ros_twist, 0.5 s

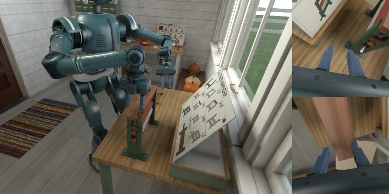R 551 -238 976, 0 -1 -100, 94 33 -1, 49. L 486 103 915, 45 -45 -77, -71 -70 -1, 32. Base. Camera 936 -658 1360, -53 67 -51, 77 64 4

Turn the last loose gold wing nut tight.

right_twist: {linear: {x: 0.047, y: -0.079, z: -0.001}, angular: {x: 0.00, y: -0.01, z: -0.01}}
right_gripper: {position: 0.050}
left_twist: {linear: {x: 0.000, y: 0.000, z: 0.000}, angular: {x: 0.00, y: 0.00, z: 0.00}}
left_gripper: {position: 0.032}
cmd_vel: {linear: {x: 0.000, y: 0.000}, angular: {z: 0.000}}
